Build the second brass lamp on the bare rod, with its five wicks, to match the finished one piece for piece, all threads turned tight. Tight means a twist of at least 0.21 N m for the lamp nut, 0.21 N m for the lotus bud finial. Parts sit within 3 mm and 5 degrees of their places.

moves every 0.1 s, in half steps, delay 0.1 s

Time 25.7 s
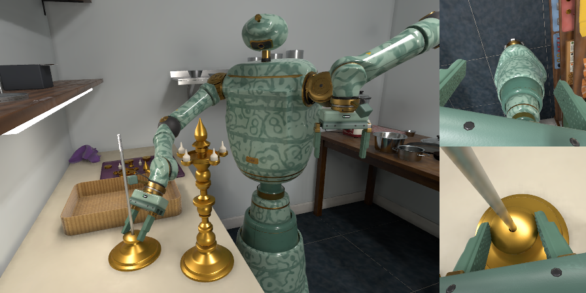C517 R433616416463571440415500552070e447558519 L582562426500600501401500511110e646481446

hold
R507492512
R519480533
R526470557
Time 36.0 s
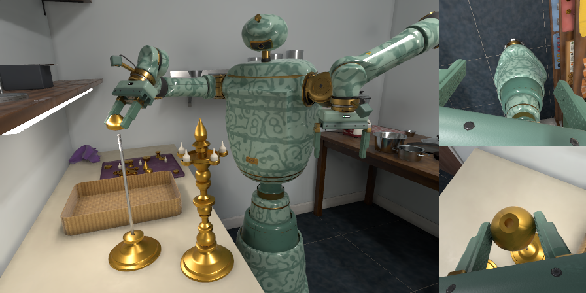C517 R433534416463571440415500552051e438518516 L582562426500600501401500511110e646481446

R501496504
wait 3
R501504502
R501510502
R501514504
R501510504
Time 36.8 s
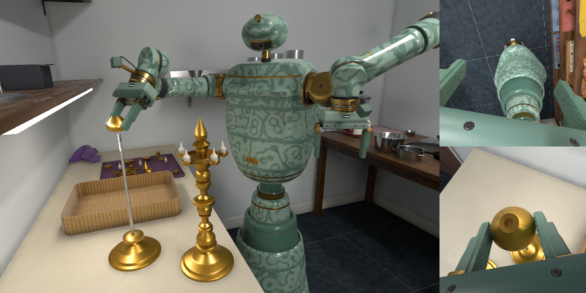C517 R433537416463571440415500552051e438519517 L582562426500600501401500511110e646481446

R501508502
R503506501
R501504502
hold
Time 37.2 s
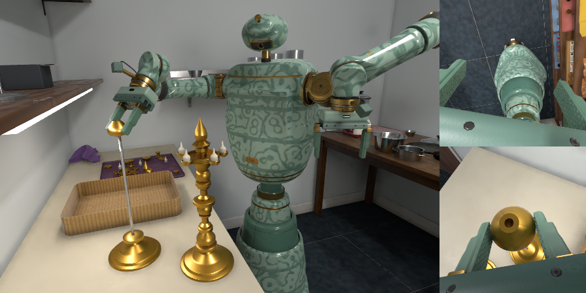C517 R433539416463571440415500552051e437520517 L582562426500600501401500511110e646481446

hold
hold
hold
R501522502
R501552502
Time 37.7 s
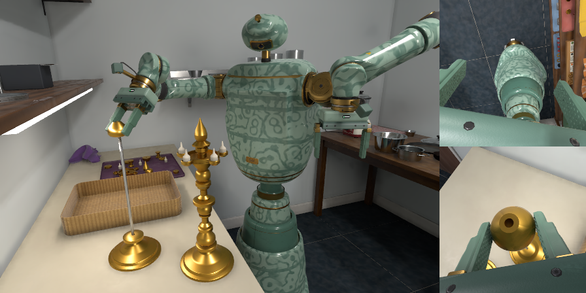C517 R433540416463571440415500553051e437521517 L582562426500600501401500511110e646481446

R501576502
R503586501
R501592502
R498616501
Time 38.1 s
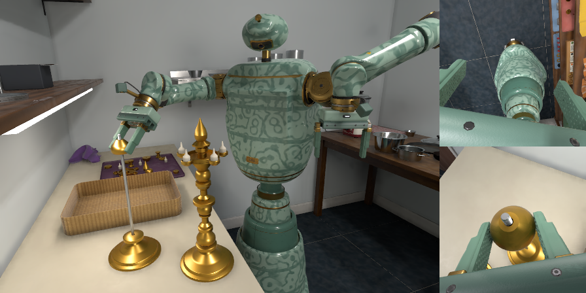C517 R433559416463570440415500552051e437531519 L582562426500600501401500511110e646481446

R501596502
R501592504
R501592502
R501594502
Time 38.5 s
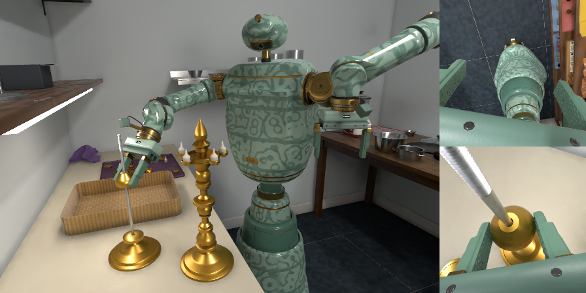C517 R433580416463571440415500553051e438542520 L582562426500600501401500511110e646481446

R503592501
R501592502
R503592501
R501586504
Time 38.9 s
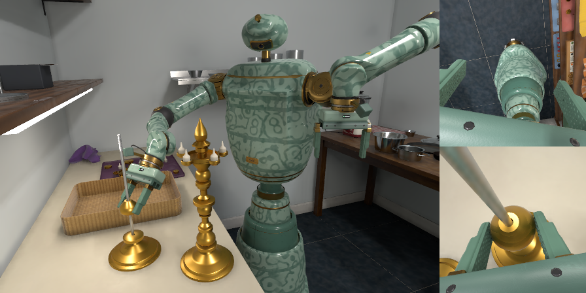C517 R433600416463571440415500553051e442551520 L582562426500600501401500511110e646481446

R501566504
R503544501
R503526501
R503516501
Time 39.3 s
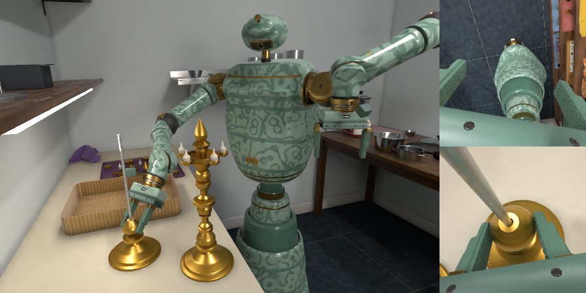C517 R433612416463571440415500552051e445556520 L582562426500600501401500511110e646481446

R501508502
hold
R501498502
hold
R501500502500500500513
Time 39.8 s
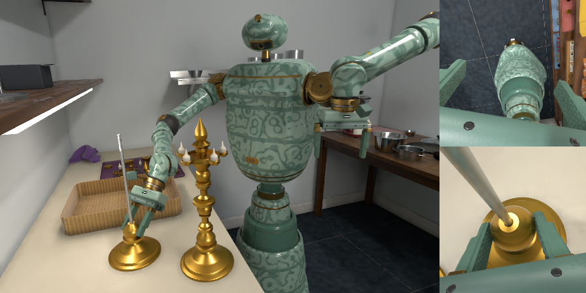C517 R433613416463571440415500552051e446557519 L582562426500600501401500511110e646481446

hold
hold
hold
R503498503
R512486521e483492517
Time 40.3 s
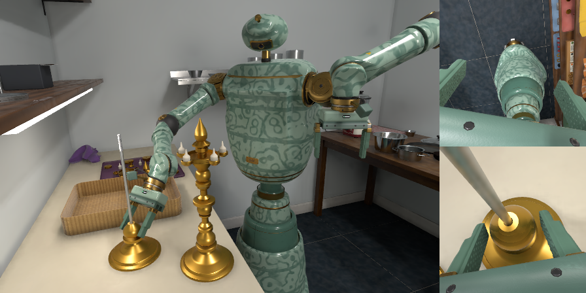C517 R433613417463571440415500552064e446557520 L582562426500600501401500511110e646481446

R523474545
R526466569500502500500
R520464587500506500484
R498470601500512500500
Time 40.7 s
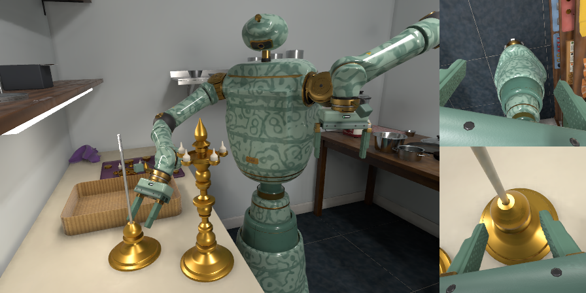C517 R438607427462570440415500553064e438556531 L582562426500600501401500511110e646481446

R477482607502516499500
R460492609502520499500
R452500610502522499500
R450504611500520500500
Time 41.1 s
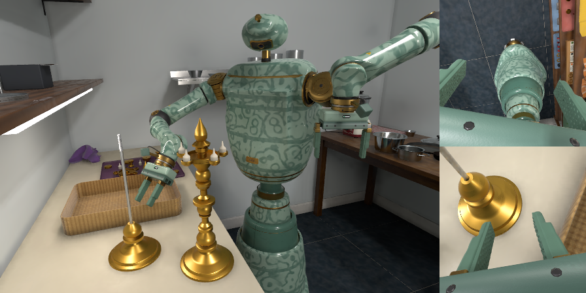C517 R432604452454571446423500564048e431555549 L582562426500600501401500511110e646481446

R453504612500518500500
R455502613500516500500
R460502614502514499500
R466504613502510499500
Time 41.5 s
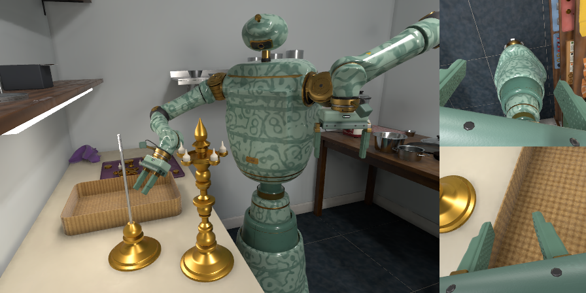C517 R423605476449571451431500573048e428552570 L582562426500600501401500511110e646481446

R470502614500508500500
R473502615
R475500614502504499500
R475500614
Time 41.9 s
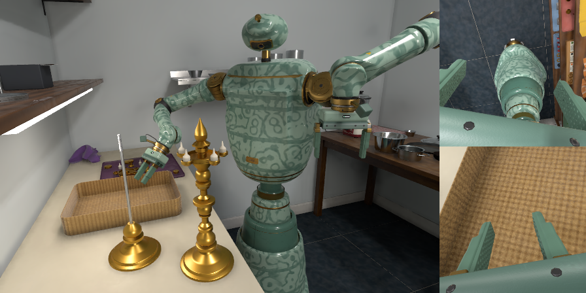C517 R417605497447571453434500575048e430542592 L582562426500600501401500511110e646481446

R472500611
R462502609
R452504604
R437504594
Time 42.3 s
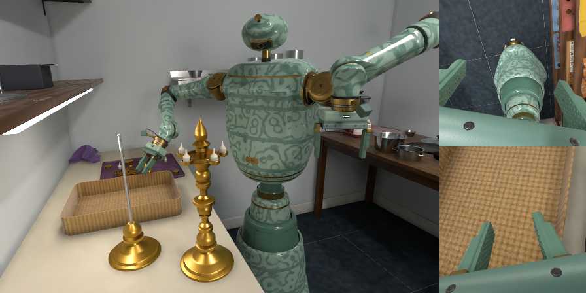C517 R410605521447571454435500576048e437528610 L582562426500600501401500511110e646481446

R424504580500498500500
R408506561
R396508542500496500500
R391516529500496500500
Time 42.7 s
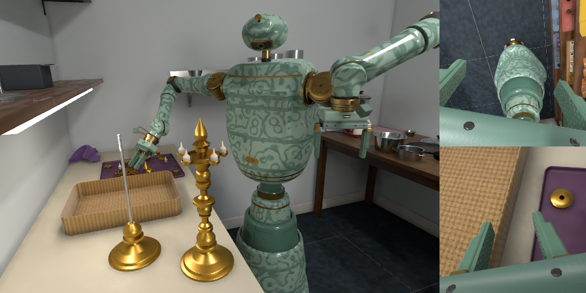C517 R390607537448571453433500574048e441522614 L582562426500600501401500511110e646481446

R396522520500496500500
R420530513500496500500
R447536507
R474524504501500502500
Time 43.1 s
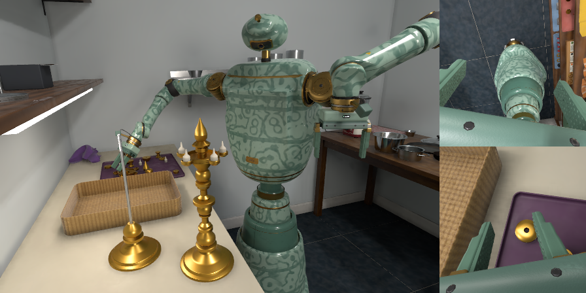C517 R374612540449571451431500572048e437528610 L582562426500600501401500511110e646481446

R492508501
hold
hold
hold
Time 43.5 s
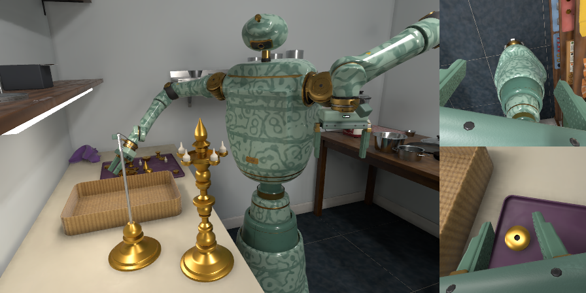C517 R372614541449571452431500573048e437529609 L582562426500600501401500511110e646481446

hold
R501500497
hold
hold
hold
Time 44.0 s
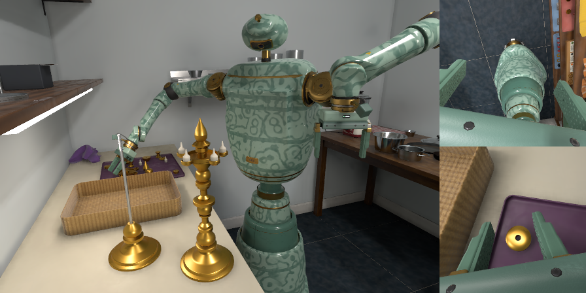C517 R372614540449571452431500573048e437529609 L582562426500600501401500511110e646481446

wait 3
Re497498499
hold
Re497496497
hold
